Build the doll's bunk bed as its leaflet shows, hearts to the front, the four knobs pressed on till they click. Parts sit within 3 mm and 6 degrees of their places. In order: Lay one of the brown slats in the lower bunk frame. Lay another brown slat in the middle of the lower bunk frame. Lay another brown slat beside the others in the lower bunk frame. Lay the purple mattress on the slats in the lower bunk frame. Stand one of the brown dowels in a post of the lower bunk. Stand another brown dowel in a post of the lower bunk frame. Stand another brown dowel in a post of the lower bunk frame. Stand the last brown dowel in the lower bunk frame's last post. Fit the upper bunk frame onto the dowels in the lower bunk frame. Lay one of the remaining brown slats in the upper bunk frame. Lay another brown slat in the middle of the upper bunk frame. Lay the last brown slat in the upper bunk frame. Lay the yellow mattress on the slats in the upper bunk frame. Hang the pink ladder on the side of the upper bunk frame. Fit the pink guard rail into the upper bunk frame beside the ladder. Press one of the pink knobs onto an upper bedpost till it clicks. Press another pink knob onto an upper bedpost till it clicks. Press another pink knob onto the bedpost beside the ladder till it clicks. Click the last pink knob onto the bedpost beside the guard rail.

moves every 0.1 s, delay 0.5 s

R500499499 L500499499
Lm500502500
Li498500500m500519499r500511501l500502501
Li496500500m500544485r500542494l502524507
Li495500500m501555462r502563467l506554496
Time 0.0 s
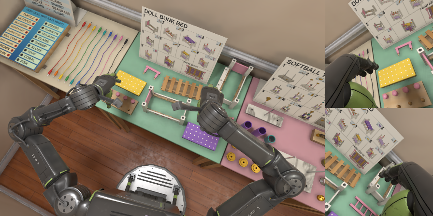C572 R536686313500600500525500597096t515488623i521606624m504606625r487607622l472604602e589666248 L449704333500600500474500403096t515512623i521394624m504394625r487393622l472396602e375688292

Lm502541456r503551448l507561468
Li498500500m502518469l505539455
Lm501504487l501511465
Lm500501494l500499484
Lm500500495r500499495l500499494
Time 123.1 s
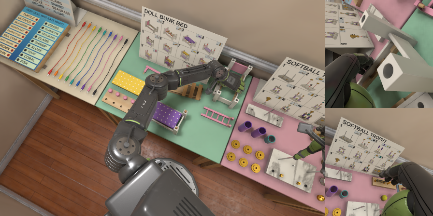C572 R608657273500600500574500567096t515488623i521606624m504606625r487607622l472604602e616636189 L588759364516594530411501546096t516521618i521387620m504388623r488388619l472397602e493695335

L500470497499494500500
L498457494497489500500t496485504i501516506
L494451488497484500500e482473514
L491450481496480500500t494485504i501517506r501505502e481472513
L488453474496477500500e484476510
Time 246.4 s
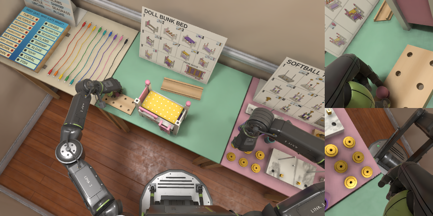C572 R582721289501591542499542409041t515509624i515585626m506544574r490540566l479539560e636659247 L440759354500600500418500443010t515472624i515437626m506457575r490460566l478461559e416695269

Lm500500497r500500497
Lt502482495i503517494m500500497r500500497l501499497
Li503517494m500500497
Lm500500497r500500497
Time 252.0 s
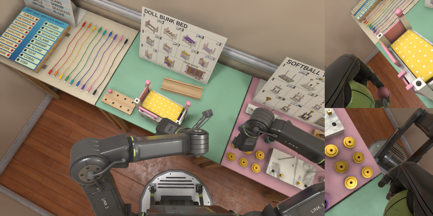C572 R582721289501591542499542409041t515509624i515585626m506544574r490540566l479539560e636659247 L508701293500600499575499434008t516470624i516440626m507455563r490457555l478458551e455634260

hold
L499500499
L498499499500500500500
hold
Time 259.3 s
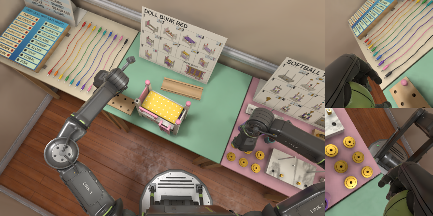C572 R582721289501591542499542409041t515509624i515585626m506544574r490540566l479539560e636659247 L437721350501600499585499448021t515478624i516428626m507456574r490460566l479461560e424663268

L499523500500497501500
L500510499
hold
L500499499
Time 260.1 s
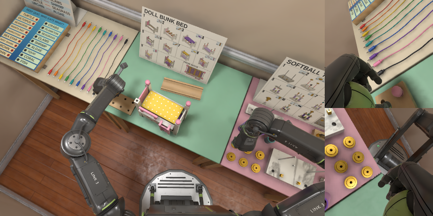C572 R582721289501591542499542409041t515509624i515585626m506544574r490540566l479539560e636659247 L429748355500600500591500458021t515478624i516428626m507456574r490460566l479461560e426679275

L502498500
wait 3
L500504501
L500510504
L500517505
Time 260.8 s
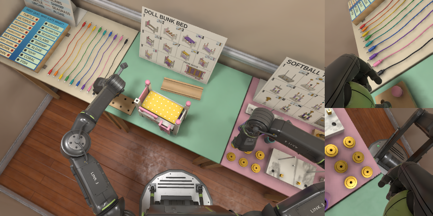C572 R582721289501591542499542409041t515509624i515585626m506544574r490540566l479539560e636659247 L429748356500600500591500458021t515478624i516428626m507456574r490460566l479461560e426679275

L500520505
L500517504501500500500
L500512501
L500506499
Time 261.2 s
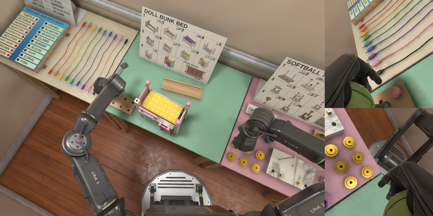C572 R582721289501591542499542409041t515509624i515585626m506544574r490540566l479539560e636659247 L429750357500600500591500458021t515478624i516428626m507456574r490460566l479461560e427681276

hold
hold
Lt500495500i500506500
hold
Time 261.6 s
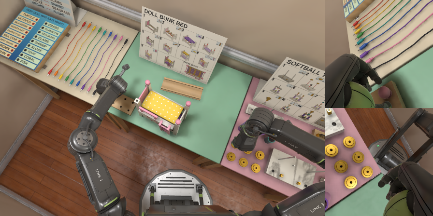C572 R582721289501591542499542409041t515509624i515585626m506544574r490540566l479539560e636659247 L429758359500600500591500458021t515478624i516428626m507456574r490460566l479461560e429685278

Lt500495500i500507499
Lt500496500i500507500
Lt500496500i500506500
Lt500496500i499500500
Lt500499500
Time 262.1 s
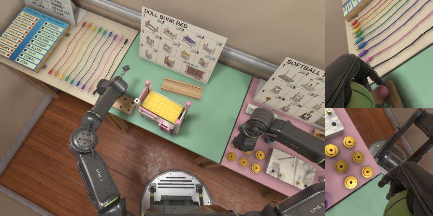C572 R582721289501591542499542409041t515509624i515585626m506544574r490540566l479539560e636659247 L429759359500600500591500458015t515475624i516432626m507456574r490460566l479461560e430686278

Lt500495499i501509498m500500499r500500499l500500499
Lt501489496i503517495m500500497r500500497l501500497
Lt501484495i503521493
Li503518494m500500497r500500497l501499497
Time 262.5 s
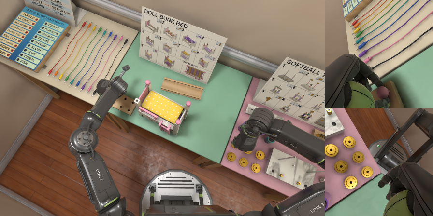C572 R582721289501591542499542409041t515509624i515585626m506544574r490540566l479539560e636659247 L429759359500600500591500458009t515471625i515437626m507456574r490460566l479461560e430686278

Lt501483495m500500497r500500497l501500497
Lm500500497r500500497l500500498
Lm500500497r500500497l500500498
hold
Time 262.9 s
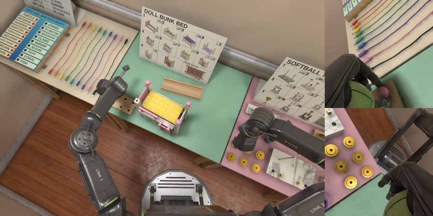C572 R582721289501591542499542409041t515509624i515585626m506544574r490540566l479539560e636659247 L429759359500600500591500458007t515470624i515439625m507456572r490460564l479461557e430686278

L500497499m500500497r500499497l500499498
L500490499
L501481498500502500500m500500497l500499498
L506469495500507500500m500500497r499499499
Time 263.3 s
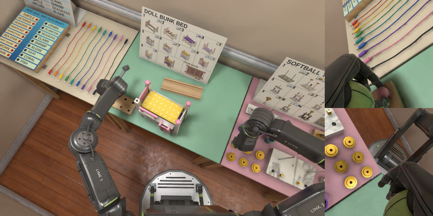C572 R582721289501591542499542409041t515509624i515585626m506544574r490540566l479539560e636659247 L429759359500600500591500458007t515470624i516440626m507456568r490460560l479461554e430686278

L511460491500512500500
L518456486500517500500
L524456482500521500500t503483495m500499499r500499499l500499499
L528457479500524500500e483475478
L529459478500525499500e484478478
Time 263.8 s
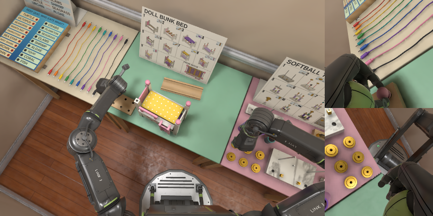C572 R582721289501591542499542409041t515509624i515585626m506544574r490540566l479539560e636659247 L430753358500600500590500456007t515470624i516440626m507456565r491459557l479459552e427681276

L531461477499525499500
L532463477499526500500
L532464476500526500500
L532464476500524500500
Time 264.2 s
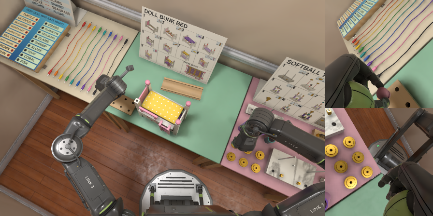C572 R582721289501591542499542409041t515509624i515585626m506544574r490540566l479539560e636659247 L438734352499600501574501433008t515470624i516440626m507455563r490458556l478459551e419670267

L532465476499522500500
L532469476499521500500
L528476479500516499500
L522485483500512499500
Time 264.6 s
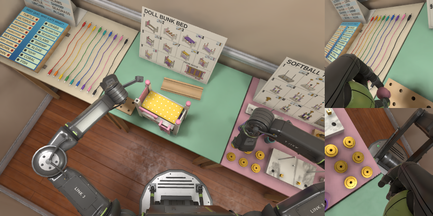C572 R582721289501591542499542409041t515509624i515585626m506544574r490540566l479539560e636659247 L452718342499600501543501410008t515470624i516440626m507455563r490458556l478458551e413663258

L515495488499508500500
L509502493499504500500e501497499
L505503496500502499500
hold
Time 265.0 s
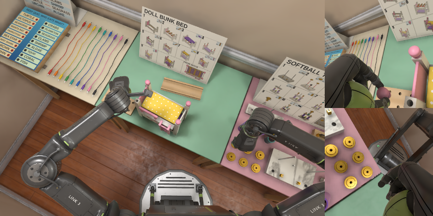C572 R582721289501591542499542409041t515509624i515585626m506544574r490540566l479539560e636659247 L466704331499600501511501401008t515470624i516440626m507455563r490458556l478458551e412659254

hold
hold
hold
hold
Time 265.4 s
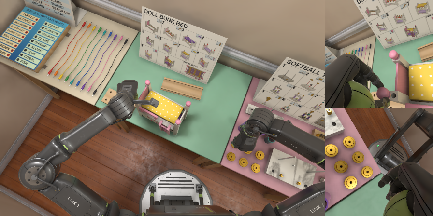C572 R582721289501591542499542409041t515509624i515585626m506544574r490540566l479539560e636659247 L472703327499600500501501400008t515470624i516440626m507455563r490458556l478458551e412658254

hold
L499499499
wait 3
L500500500499500500500t503474490i504524490r500499500
L500502501498499499500t504468487i506529486
L500503502498499499500t504467486i504531485
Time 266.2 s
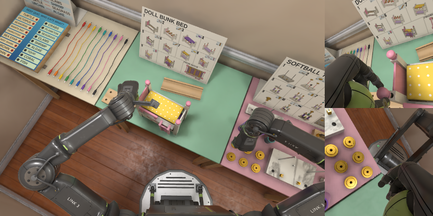C572 R582721289501591542499542409041t515509624i515585626m506544574r490540566l479539560e636659247 L472703327500600501500501400008t515470624i516440626m507455563r490458556l478458551e412659254

L500504501t506469486
L500505500499500500500t507468486i505531485
L500505499
L500504499
L500504498
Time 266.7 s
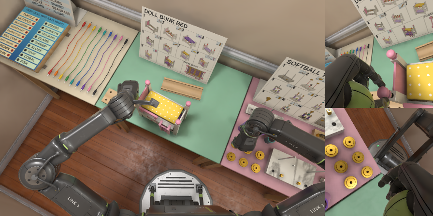C572 R582721289501591542499542409041t515509624i515585626m506544574r490540566l479539560e636659247 L472704328501600499501499400007t513469624i518440626m507455563r490457556l478458551e412659255

L500504499
L500503499
hold
hold
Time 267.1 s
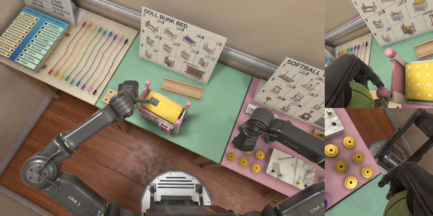C572 R582721289501591542499542409041t515509624i515585626m506544574r490540566l479539560e636659247 L472706328501600497501497400006t514469624i516439626m507455563r490457556l478458551e412660255

L500503499t507469487
L500507499
L500511499
L500514499
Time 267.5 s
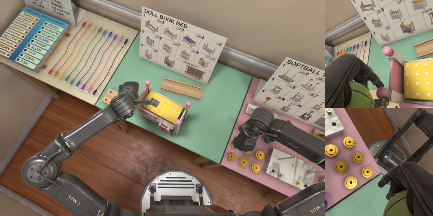C572 R582721289501591542499542409041t515509624i515585626m506544574r490540566l479539560e636659247 L472708328501600498501498400006t514469624i516440626m507455563r490457556l478458551e412660255

hold
L499512499t504469487i506532484
L499505500
L499499499
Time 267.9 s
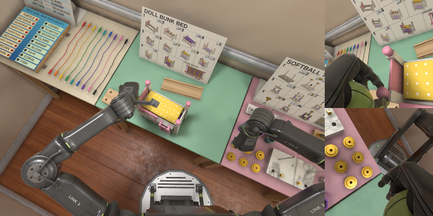C572 R582721289501591542499542409041t515509624i515585626m506544574r490540566l479539560e636659247 L472708328501600499501499400007t515469624i516440626m507455563r490457556l478458551e412661256

L499498499
Lt503476491i504525489
Lt501491498i501509498
Lt500501500i499499500
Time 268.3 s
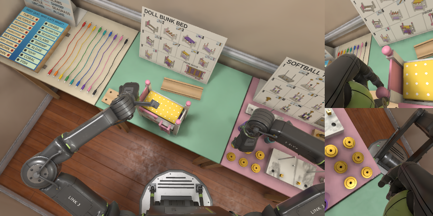C572 R582721289501591542499542409041t515509624i515585626m506544574r490540566l479539560e636659247 L472708328501600499501499400007t514469624i516439626m507455563r490457556l478458551e412661256

Lt500503500i499497500
Lt500504499i499495499
Lt500507500i499492499m500501505r500501502l500502504
Lt500504500m499501506r500502506l500501503
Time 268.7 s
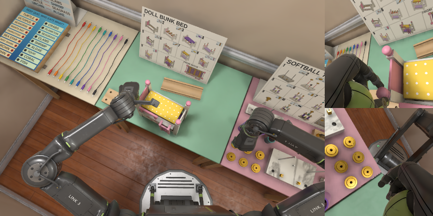C572 R582721289501591542499542409041t515509624i515585626m506544574r490540566l479539560e636659247 L472708328501600498501498400007t515469624i517439626m507455563r490457556l478458551e412661256

Li500496500m499500506r500501504l501502506
Lm499500506
Lt501499500i500501500m500500502r500500502l500500503
Lm500500502l500500502
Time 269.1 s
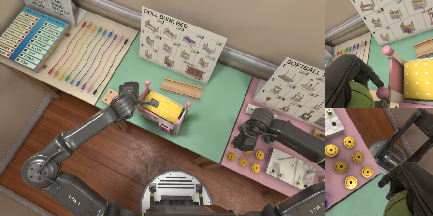C572 R582721289501591542499542409041t515509624i515585626m506544574r490540566l479539560e636659247 L472708328501600498501498400013t514473624i516435625m507455563r490457556l478458551e412661256

Lm500500502r500500502l500500502
Lm500500503r500500502
L500498499r500500502
L500491499r500500502l501500501
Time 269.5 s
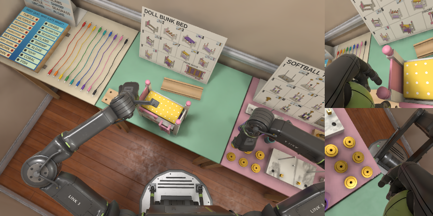C572 R582721289501591542499542409041t515509624i515585626m506544574r490540566l479539560e636659247 L472708328501600498501498400019t514476624i516430625m506456571r490459561l479461557e412661256

L500483499500502500500m500500501
L502473495500507500500r500501501
L503463491501512500500r500501501e499490491
L505458484501516499500
L507457479500519499500t500507500i500493500
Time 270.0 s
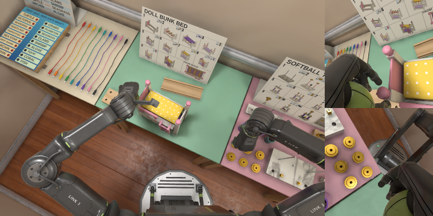C572 R582721289501591542499542409041t515509624i515585626m506544574r490540566l479539560e636659247 L472707328501600498501498400017t515476624i515430625m506456574r490459565l479461559e412660255

L508460478500519500500t500519500i500481500
L508465480500517500500t500529500i500471500
L506474485500511499500t500524500i500480500
L504483489500506499500i500488500
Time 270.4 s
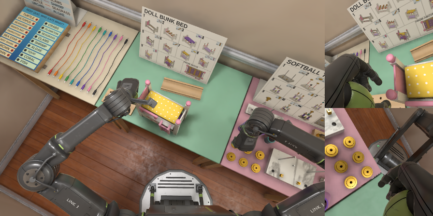C572 R582721289501591542499542409041t515509624i515585626m506544574r490540566l479539560e636659247 L473692324501600498485498401017t515476624i515430625m506456574r490460566l479461560e411657252

L501491494500503500500
hold
L500499499
hold
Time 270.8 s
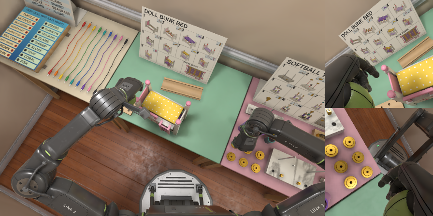C572 R582721289501591542499542409041t515509624i515585626m506544574r490540566l479539560e636659247 L476678316501600498461499408057t515502625i515403626m506456574r490460566l479461560e410655249

hold
hold
hold
hold
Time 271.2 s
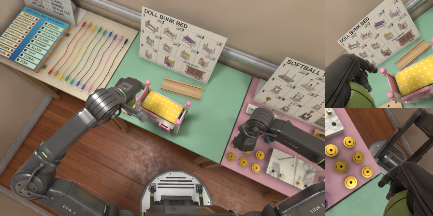C572 R582721289501591542499542409041t515509624i515585626m506544574r490540566l479539560e636659247 L477676315501600498459499409064t515507624i515400625m506456574r490460566l479461560e411655249

hold
hold
hold
hold
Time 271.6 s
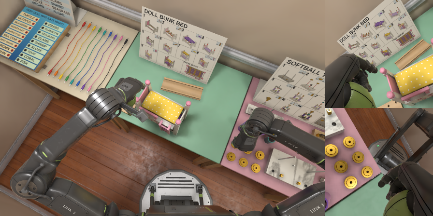C572 R582721289501591542499542409041t515509624i515585626m506544574r490540566l479539560e636659247 L477676315501600498459499409064t515507624i515400625m506456574r490460566l479461560e411655249

hold
hold
hold
hold
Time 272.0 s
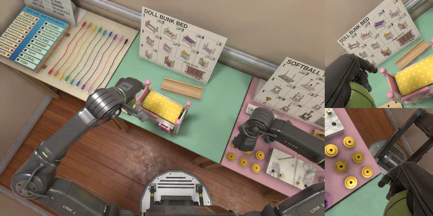C572 R582721289501591542499542409041t515509624i515585626m506544574r490540566l479539560e636659247 L477676315501600498459499409064t515507624i515400625m506456574r490460566l479461560e411655249

done
